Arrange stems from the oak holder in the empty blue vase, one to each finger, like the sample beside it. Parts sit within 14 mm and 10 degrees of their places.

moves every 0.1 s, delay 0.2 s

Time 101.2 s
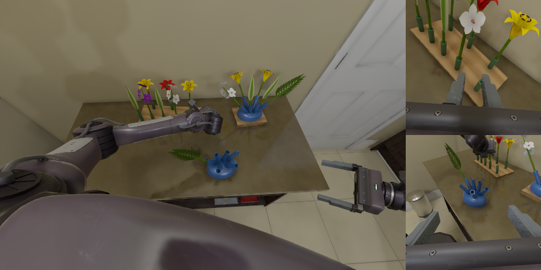C556 R592624293417537542545500589110e622574195 L483650381451554568575487565026e432594310

L481510509502494509500
L487507506500496507500
L492503503500498503500
hold
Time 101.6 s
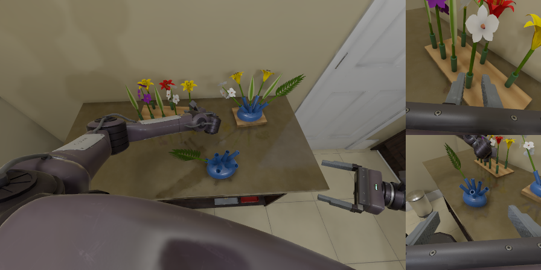C556 R592624293417537542545500589110e622574195 L474655386436543563569498572026e438594312

L498500499500500500500
L499500499
hold
hold
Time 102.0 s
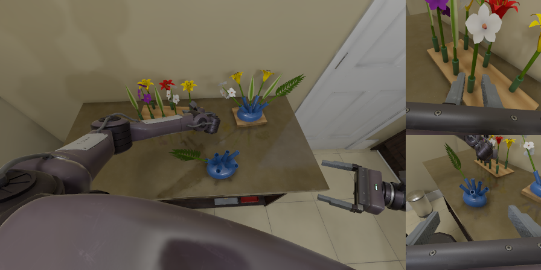C556 R592624293417537542545500589110e622574195 L473656387434542562569500573026e439594312

L495502502
L491504506
L487507510
L485508512
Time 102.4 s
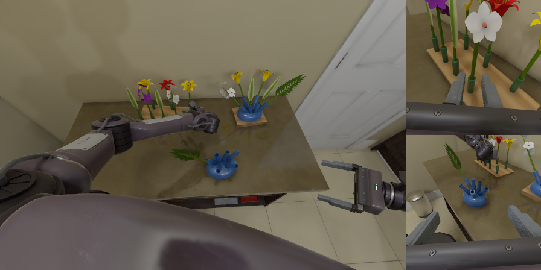C556 R592624293417537542545500589110e622574195 L472657388434542562569500573026e439593313

L485508512
L486507511
L490505507
L493503504
